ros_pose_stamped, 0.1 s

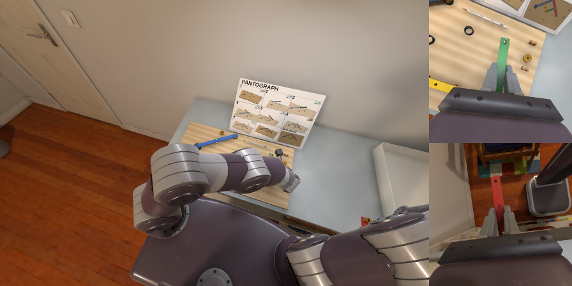R 148 -480 120, -53 -1 -85, -1 100 0, 19. L 428 -120 87, 60 12 -79, 19 -98 0, 19. Base. Head 19 57. Camera 7 20 840, 51 18 -84, 33 -95 0
right_pose: {position: {x: 0.1482, y: -0.4800, z: 0.1199}, orientation: {x: 0.007, y: -0.960, z: 0.002, w: 0.278}}
right_gripper: {position: 0.0191}
left_pose: {position: {x: 0.4281, y: -0.1202, z: 0.0866}, orientation: {x: -0.942, y: -0.090, z: -0.322, w: 0.031}}
left_gripper: {position: 0.0192}
base: {forward: 0.0000, left: 0.0000, turn_left: 0.000}
head: {pan: 0.332, tilt: 0.996}

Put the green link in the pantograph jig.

right_pose: {position: {x: 0.1484, y: -0.4803, z: 0.1199}, orientation: {x: 0.008, y: -0.961, z: 0.002, w: 0.278}}
right_gripper: {position: 0.0000}
left_pose: {position: {x: 0.4289, y: -0.1201, z: 0.0889}, orientation: {x: -0.942, y: -0.090, z: -0.323, w: 0.033}}
left_gripper: {position: 0.0002}
base: {forward: 0.0001, left: 0.0001, turn_left: 0.000}
